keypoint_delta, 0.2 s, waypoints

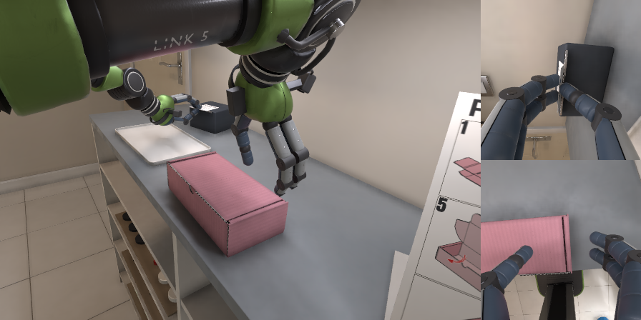R 47 183 368, 15 98 14, 57 3 -82, 72, tips 0 -45 146, 12 44 147, -12 44 147. L -134 232 874, 70 11 70, -7 99 -8, 0, tips 0 7 146, 12 -9 147, -12 -8 147. Base. Camera 313, 2 42 91, 100 -5 0

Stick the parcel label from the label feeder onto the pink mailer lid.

R500500500498500504503501497t500500500i500500500m500500500 L500502501t500486492i500509495m500509495 B500500500
